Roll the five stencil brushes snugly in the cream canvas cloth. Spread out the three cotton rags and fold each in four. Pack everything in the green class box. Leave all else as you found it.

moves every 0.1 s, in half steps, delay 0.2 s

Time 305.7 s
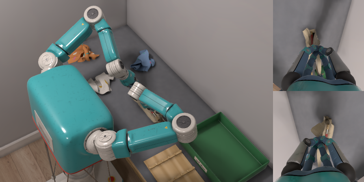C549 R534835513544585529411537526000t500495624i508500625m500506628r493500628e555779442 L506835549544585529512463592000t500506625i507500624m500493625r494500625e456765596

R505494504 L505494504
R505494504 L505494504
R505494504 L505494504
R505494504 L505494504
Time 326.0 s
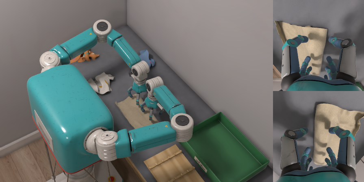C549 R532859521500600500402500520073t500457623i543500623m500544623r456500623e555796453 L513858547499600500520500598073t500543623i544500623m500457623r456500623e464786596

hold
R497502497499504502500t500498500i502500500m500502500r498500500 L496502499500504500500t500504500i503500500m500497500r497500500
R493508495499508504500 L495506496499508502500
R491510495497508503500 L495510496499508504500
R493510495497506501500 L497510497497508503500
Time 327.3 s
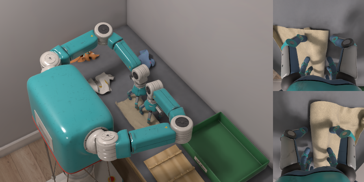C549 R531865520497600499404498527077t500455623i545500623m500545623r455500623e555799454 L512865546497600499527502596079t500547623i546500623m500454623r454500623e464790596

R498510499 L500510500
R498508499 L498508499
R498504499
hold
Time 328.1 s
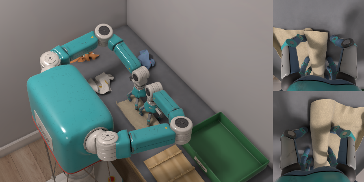C549 R531868520498600499404498527077t500455623i545500623m500545623r455500623e555801454 L512868546498600499527502596079t500547623i546500623m500454623r453500623e465792596

Rt500512500i488500500m500488500r512500500 Lt500488500i488500500m500512500r512500500
R498502499499500504500t500512500i488500500m500488500r512500500 Lt500488500i488500500m500512500r512500500
R496502499t500512500i489500500m500488500r511500500 Lt500488500i488500500m500511500r512500500
Rt500504499i495500499m500494499r505500499 Lt500492500i491500500m500505500
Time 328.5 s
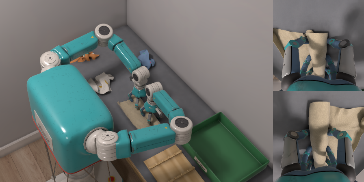C549 R531868520498600499404499527060t500463623i535500623m500537623r465500623e555801454 L512868546497600499527502596057t500536623i537500623m500465623r462500623e465792596

Rt500510497i487500496m500487496r511500496 Lt500496499i495500499r504500499
Rt500513496i483500495m500483495r516500495 L496504499499500504500t500491497i488500497m500511497r511500497
R496504499499500504500 Lt500488496i483500495m500517495r516500495
Lm500516495
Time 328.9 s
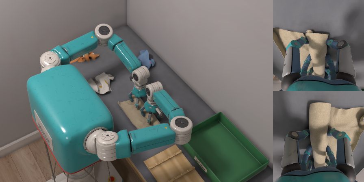C549 R531868520497600498404498527058t500464624i533500624m500536624r467500623e555801454 L512867546497600499527502596054t500534624i537500624m500466624r463500624e465792596

Rr514500496
hold
L498502499497500501500
hold
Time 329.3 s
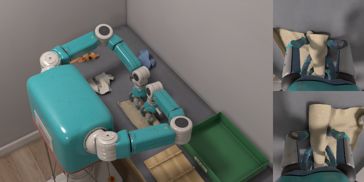C549 R530868520497600498404497527056t500466623i532500623m500535624r468500623e554801454 L512868546496600498526503596051t500533623i535500624m500468623r466500623e465793595

R499502497499500504500
hold
hold
hold
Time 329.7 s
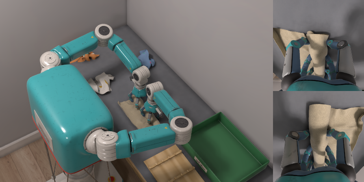C549 R530868520496600498404496527056t500466623i532500623m500535624r468500623e555801454 L512868546496600498526503596051t500533623i535500624m500468623r466500623e465793596

hold
hold
hold
hold
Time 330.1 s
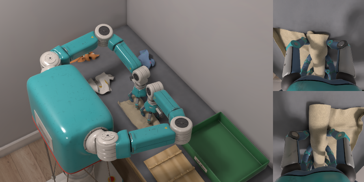C549 R530868520496600498404497527056t500466623i532500624m500535624r468500623e555802454 L512868546496600498526503596051t500533623i535500624m500468623r466500623e465793596

hold
hold
hold
hold
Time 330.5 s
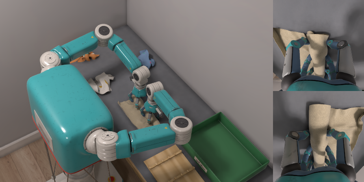C549 R530868520496600498404497527056t500466623i532500624m500535624r468500623e555802454 L512868546496600498526503596051t500533623i535500624m500468623r466500623e465793596

hold
hold
hold
hold
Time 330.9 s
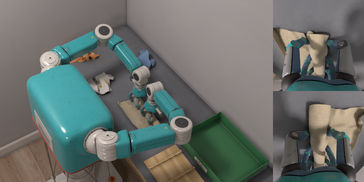C549 R530868520496600498404497527056t500466623i532500624m500535624r468500623e555802454 L512868546496600498526503596051t500532623i535500624m500468623r466500623e465793596

hold
hold
hold
hold
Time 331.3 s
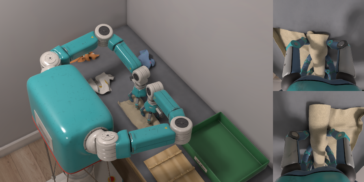C549 R530868520496600498404496527055t500466623i532500624m500535624r468500623e555802454 L512868546496600498526503596051t500532623i535500624m500468623r466500623e465793596

hold
hold
hold
hold
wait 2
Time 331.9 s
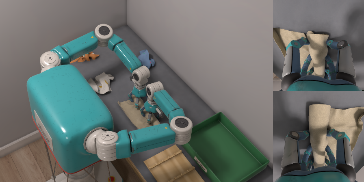C549 R530868520496600498404497527055t500466623i532500624m500535624r468500623e555802454 L512868546496600497526504596051t500532623i535500624m500468623r466500623e465793596

L498500499
R499500497
hold
L498498499
R498498499
Lr513500497
R500498500 L500496500
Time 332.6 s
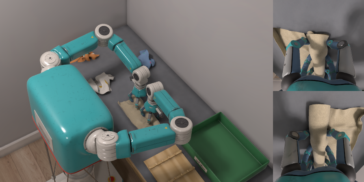C549 R530868520495600498404496527055t500466623i532500624m500535624r468500623e555802454 L512867546496600497526504596051t500532623i535500624m500468623r466500623e465793596

R500496500500500500500
L500496500
R500496500
L498494499
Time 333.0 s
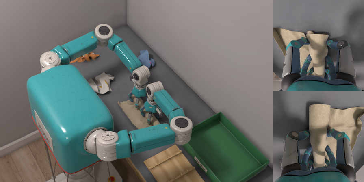C549 R530868520495600497404496527055t500466623i532500624m500535624r468500623e555801454 L512867546495600497526504596051t500532623i535500624m500468623r466500623e465793596

R501494498
hold
L500496500
R500496500 L500496500
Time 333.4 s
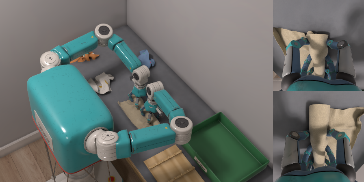C549 R530867520495600497404496527055t500466623i532500624m500535624r468500623e555801454 L512867546496600497526504596050t500532623i535500624m500468623r466500623e465792596

R500494500 L498496499
L498494499
hold
hold
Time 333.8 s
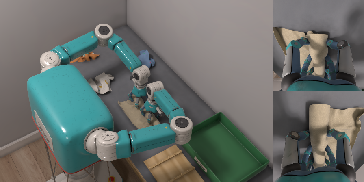C549 R530867520495600497404496527055t500466623i532500624m500535624r468500623e555801454 L512867546496600497526504596050t500532623i535500624m500468623r466500623e465792596

R498494499 L498496499
hold
L498494499
R500496500
hold
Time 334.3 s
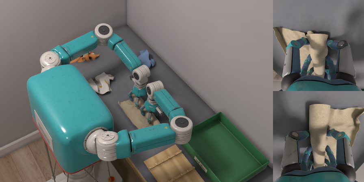C549 R530867520495600497404496527055t500466623i532500624m500535624r468500623e555801454 L512866546496600497526504596050t500532623i535500624m500468623r466500623e465792596

R501494498 L500496500
hold
L498496499
R498496499 L498496499
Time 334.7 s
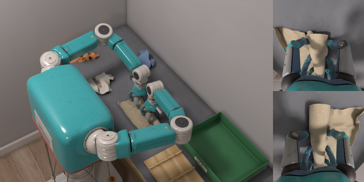C549 R530866520495600497404496527055t500466623i532500624m500535624r468500623e555801454 L512866546496600497526504596050t500532623i535500624m500468623r466500623e465792596

R498494499 L498494499
hold
R500494500
L500496500
hold
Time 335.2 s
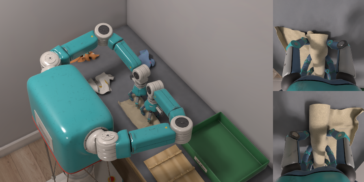C549 R530866520495600497404496527055t500466623i532500624m500535624r468500623e555800454 L512865546496600497526504596050t500532623i535500624m500468623r466500623e465791596

L498496499
hold
hold
hold
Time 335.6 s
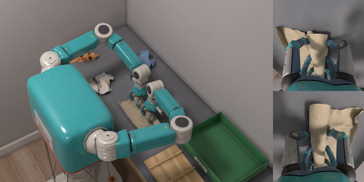C549 R530865520495600497404496527055t500466623i532500624m500535624r468500623e555800454 L512865546495600497526504596050t500532623i535500624m500468623r466500623e465791596

hold
hold
hold
hold
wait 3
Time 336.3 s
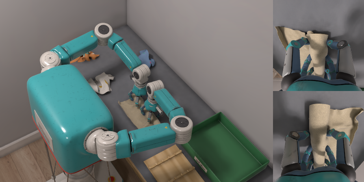C549 R530865520495600497404496527055t500466623i532500624m500535624r468500623e555800454 L512865546496600497526504596050t500532623i535500624m500468623r466500623e465791596

hold
hold
hold
hold
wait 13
